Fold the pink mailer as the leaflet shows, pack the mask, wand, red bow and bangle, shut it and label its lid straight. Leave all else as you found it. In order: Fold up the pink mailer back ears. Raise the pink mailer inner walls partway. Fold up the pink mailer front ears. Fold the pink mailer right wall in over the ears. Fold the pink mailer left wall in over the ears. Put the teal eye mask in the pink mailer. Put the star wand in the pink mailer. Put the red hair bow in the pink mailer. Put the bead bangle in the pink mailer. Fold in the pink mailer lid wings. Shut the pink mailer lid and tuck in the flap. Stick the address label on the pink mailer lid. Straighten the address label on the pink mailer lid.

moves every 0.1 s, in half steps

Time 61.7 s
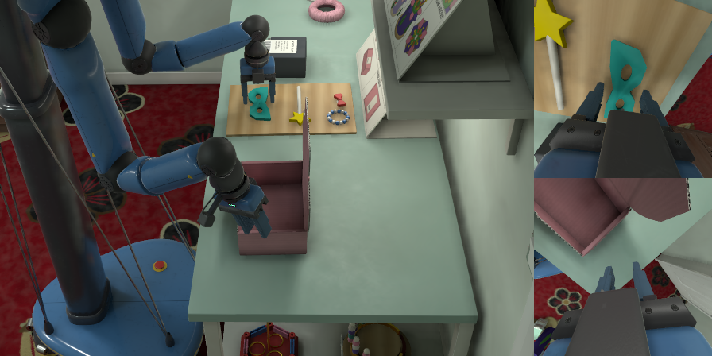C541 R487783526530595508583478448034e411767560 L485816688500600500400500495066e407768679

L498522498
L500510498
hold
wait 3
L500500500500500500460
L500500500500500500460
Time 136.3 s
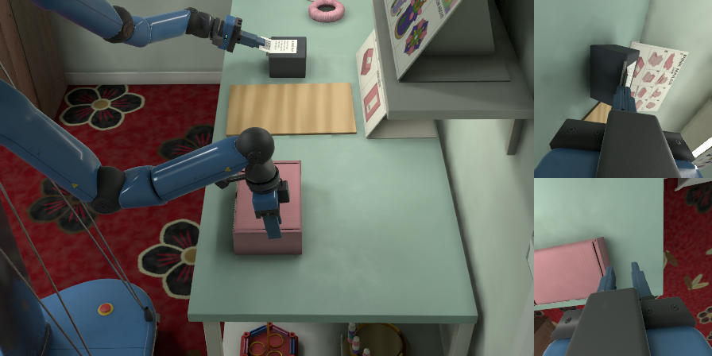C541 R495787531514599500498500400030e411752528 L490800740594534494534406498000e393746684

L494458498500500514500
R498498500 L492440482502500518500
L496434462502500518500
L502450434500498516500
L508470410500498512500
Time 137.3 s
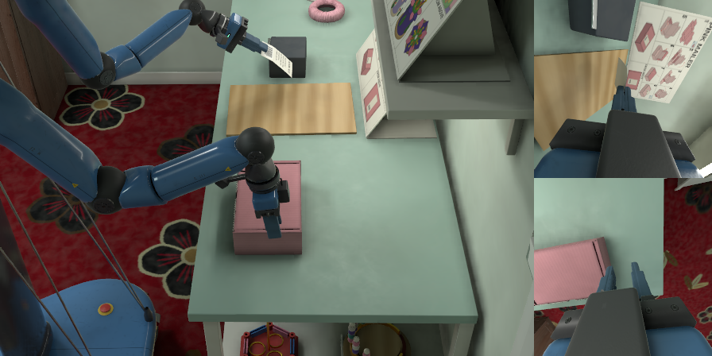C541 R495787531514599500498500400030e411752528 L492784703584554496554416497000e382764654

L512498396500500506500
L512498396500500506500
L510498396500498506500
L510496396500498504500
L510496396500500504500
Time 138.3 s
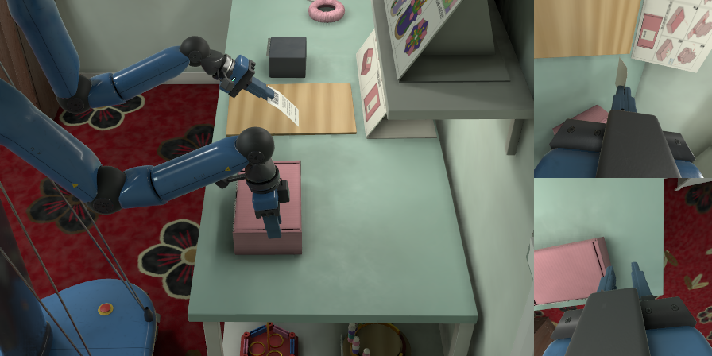C541 R495787531514599500498500400030e411752528 L495783645580560498560420498000e371768636

L492500396500502496500
L492498396500502494500
L490498396498500494500
L490500396498500496500
L490500396500502496500
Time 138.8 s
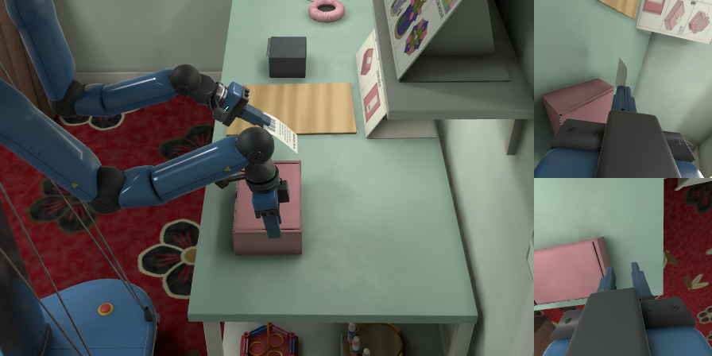C541 R495787531514599500498500400030e411752528 L493783619582557498557418499000e368768633

L490500396500502494500
L490500396
L490500396498500496500
L490498396498500494500
L490500402
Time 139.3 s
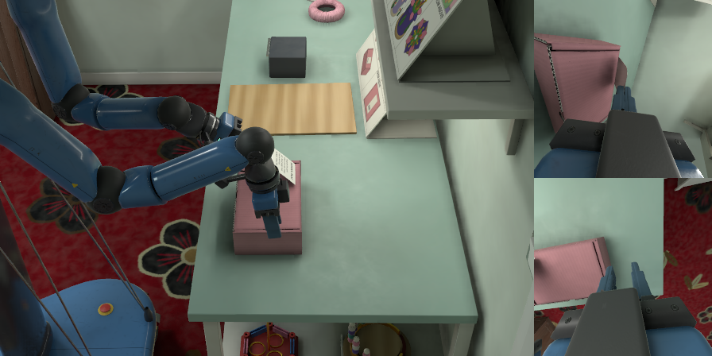C541 R495787531514599500498500400030e411752528 L489783587585552498552415499000e371768627

L492500412500502496500
L494500430
L494500448500500498500
L496498470
hold
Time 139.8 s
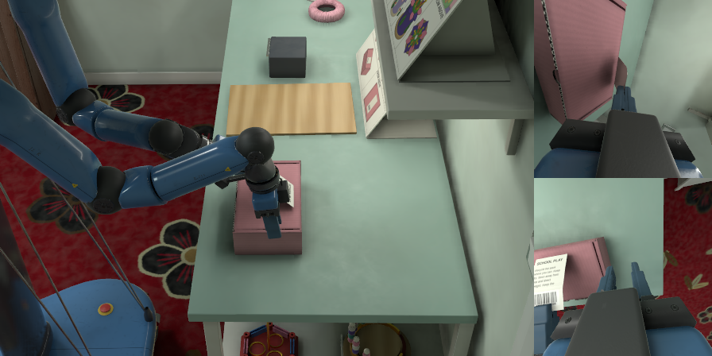C541 R495787531514599500498500400030e411752528 L488782570586550498550414499000e376766621

L500500500
hold
hold
hold
L494510500500500496500
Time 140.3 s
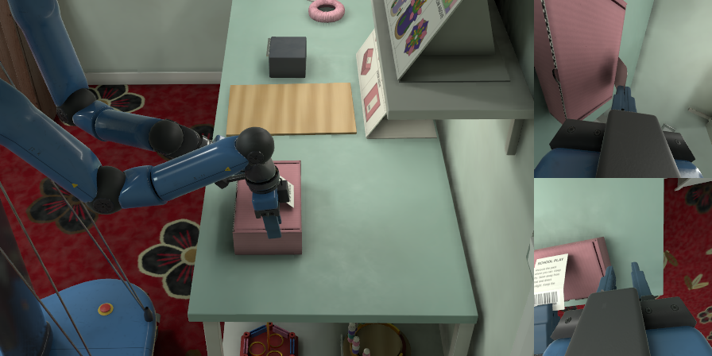C541 R495787531514599500498500400030e411752528 L488783570587550498550413499000e376766621

L490520502500500492500
L486524502
R500498506 L486522500
R502500526500500502500 L488522500
R506504552500500506500 L488520502
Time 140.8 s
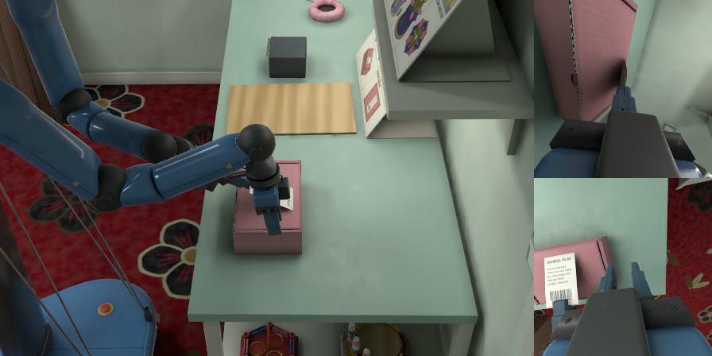C541 R496787533513599500497500400030e411752529 L484789570588547498547412499000e372767623

R510506576500500508500 L490520502
R510504590500500510500 L492522500
R510504598500500510500 L492522500
R510506598500500510500 L490522500
R510514592500500510500 L492520500
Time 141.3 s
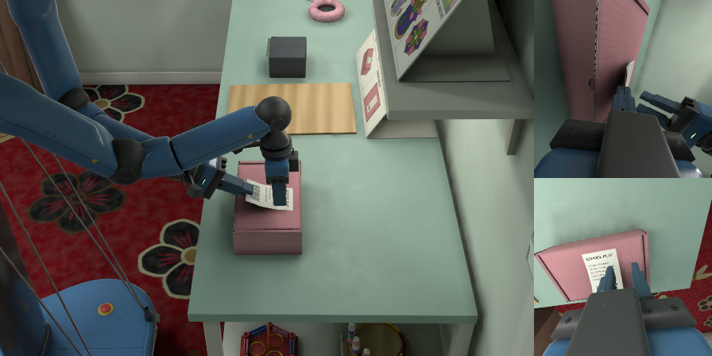C541 R499789560503600499497499400030e419744540 L482795570588547498547412499000e370768624

R508524580502500508500 L494518500
R504540550 L496514500
R500550522 L496510500
R498546506500500500500 L498506500
R498534500
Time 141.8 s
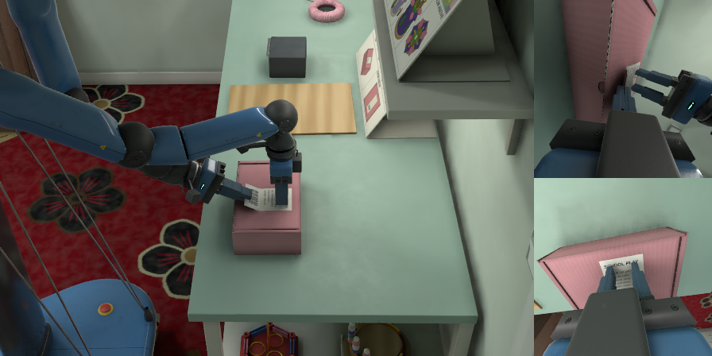C541 R500801570499600499497499400030e423738547 L481799570588547498547412499000e370768625

R500518500
hold
hold
hold
L500496500500500498510
hold
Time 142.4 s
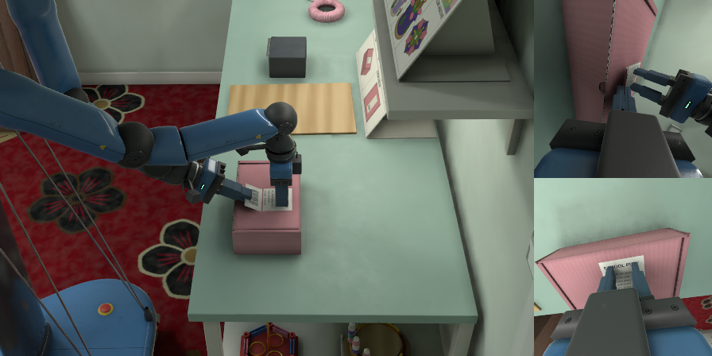C541 R500801570500600500497500400030e423738547 L481799570588547498547412499000e370768625

hold
hold
hold
hold
hold
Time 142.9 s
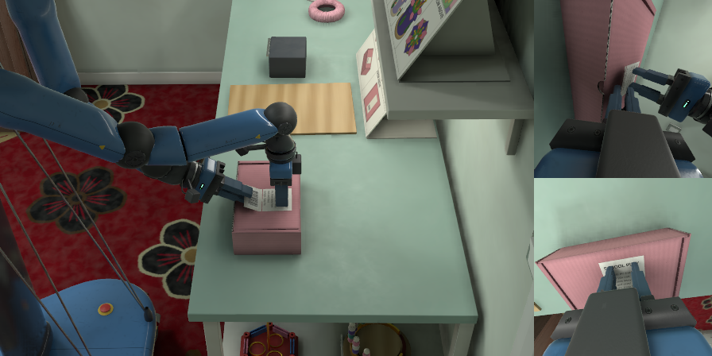C541 R500801570500600500497500400030e423738547 L481798570588547498547412499010e370768625

hold
L498502500
L492500500
L486500500
L482500502
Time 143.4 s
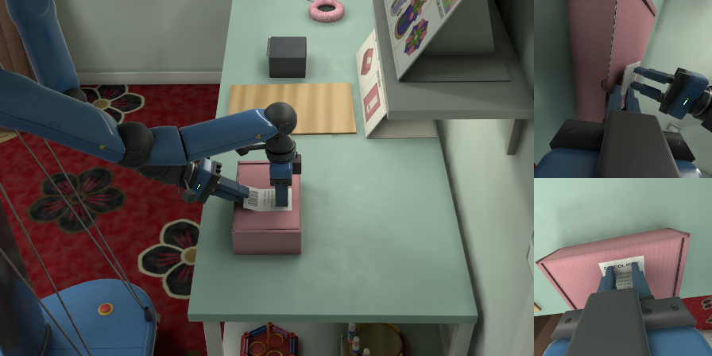C541 R500801570500600500497500400030e423738547 L479798570588547498547412499010e369768626

L480500502
L476502500
L474500500
L472500502
L478500518
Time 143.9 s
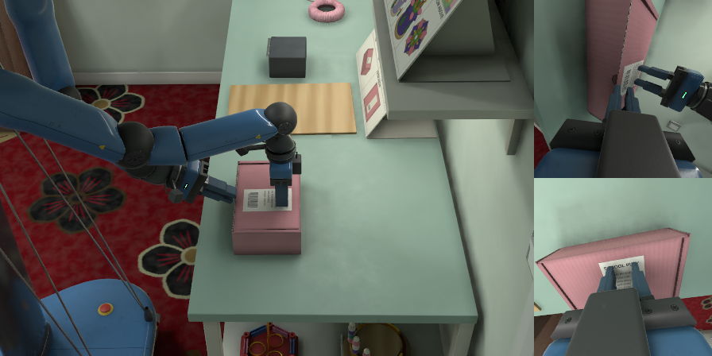C541 R500801570500600500497500400030e423738547 L471798571588547498547412499010e364769629

L490496548
L500492580500500502500
L504488604
L510482614500500504500
L518478614500500508500
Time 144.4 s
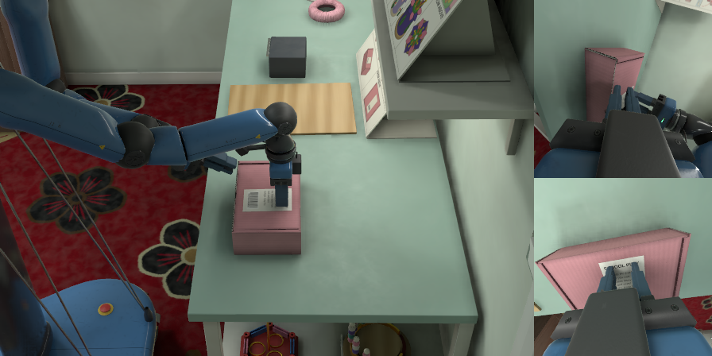C541 R500801570500600500497500400030e423738547 L471795593587549497549413499010e353769638

L528474610500500512500
L534472610502498516500
L536470606502498516500
L534472600500500514500
L530476586500500512500
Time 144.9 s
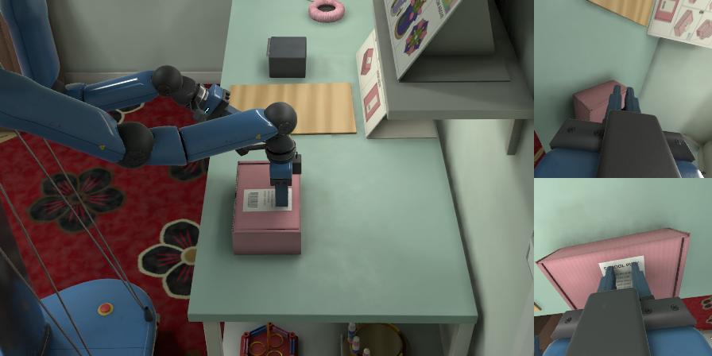C541 R500801570500600500497500400030e423738547 L480787625580560497560420499010e355769635

L524482570502500512500
L518488548502500508500
L508494520
hold
hold
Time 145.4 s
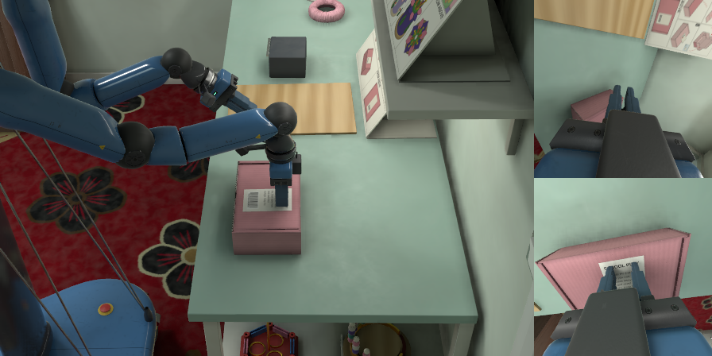C541 R500801570500600500497500400030e423738547 L483784633577564497564423498010e361769634

hold
hold
hold
L504502500
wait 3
R498498498
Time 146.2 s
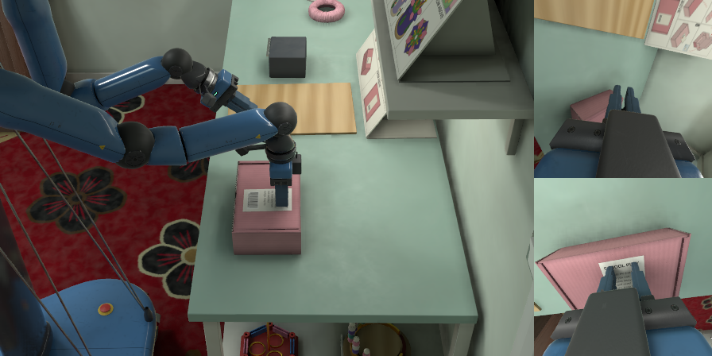C541 R500801570500600500497500400030e423738547 L483785633577564497564423498010e362769634

R494488498
R482482500
R468484500
R462496500
R466508500
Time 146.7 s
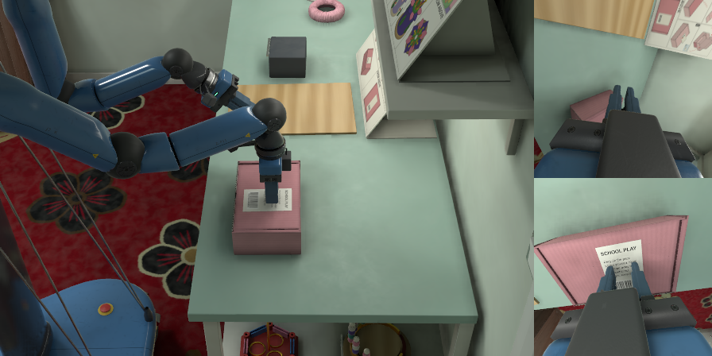C541 R493799570500600500497500400030e418744546 L484785633577564497564423498010e362769634

R480518500
R492522500
R498516500
hold
R498496500
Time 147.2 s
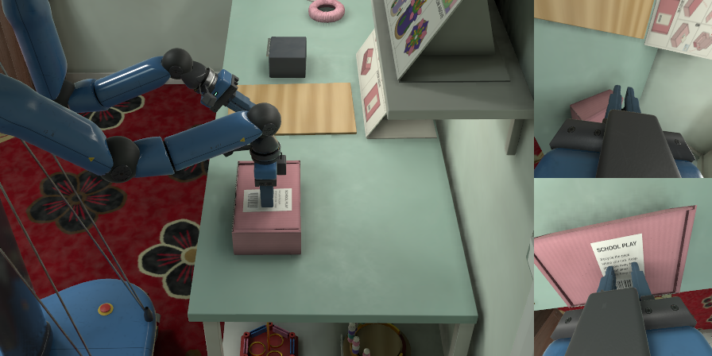C541 R491802570500600500497500400030e415746545 L484785633577564497564423498010e362769634

R494484500
R482476500
R466480500
R458496500
R460508500
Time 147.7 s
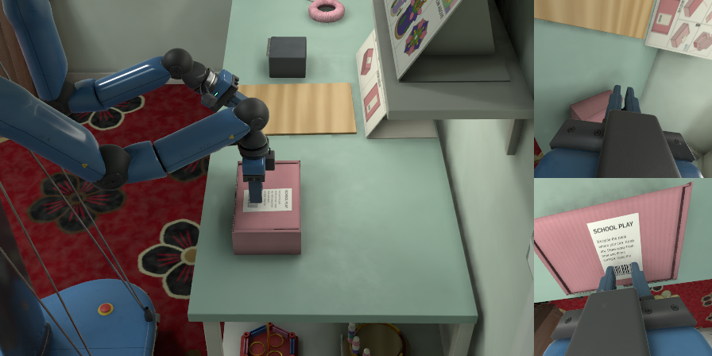C541 R483798570500600500497500400030e410751544 L484785633577564497564423498010e362769634

R474516502
R490518502
R498518500
R500514500
R500508500
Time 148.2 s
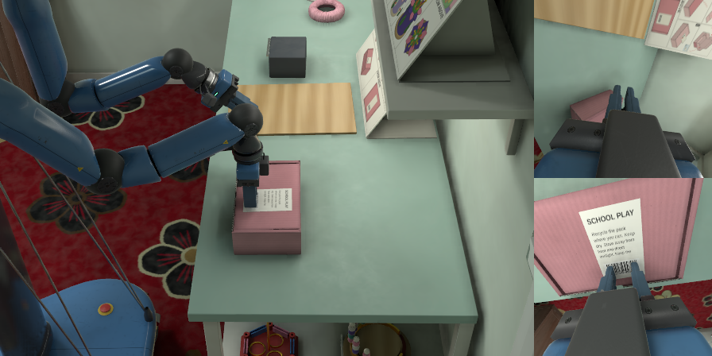C541 R481802570500600500497500400030e407753544 L484785633577564497564423498010e362769634

hold
R500508498
hold
hold
R498478498500500502530
R498450494500500500500
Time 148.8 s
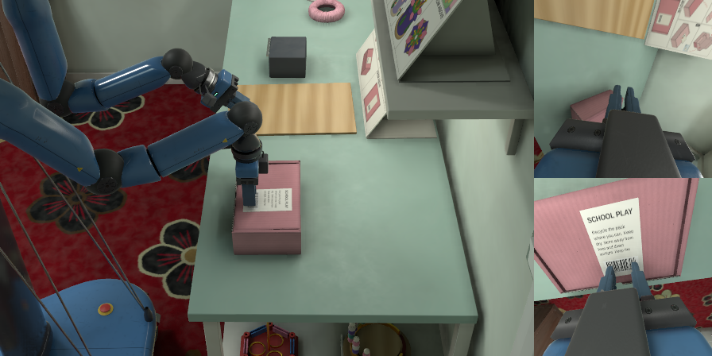C541 R481799570500600500497500400030e407753544 L484785633577564497564423498010e362769634

R502430472500500496500
R500432444500500494500
R498452416500500490500 L498498500
R498476398498500486500
R498488390498500486500
